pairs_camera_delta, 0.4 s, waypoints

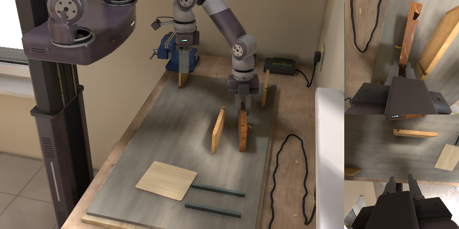R 37 -154 1341, 0 84 54, -2 54 -84, 36. L 235 -13 1400, 7 87 49, -99 1 13, 19. Base. Camera 846, -1 -85 -53

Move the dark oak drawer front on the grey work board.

R: position x=+39 y=+72 z=-19 rotation rx=+0.2 ry=-25.4 rz=-16.1 | L: position x=-4 y=-52 z=-33 rotation rx=-0.4 ry=-2.1 rz=-1.4 grip=-19 | base forward=+0 left=+0 turn_left=+0.0
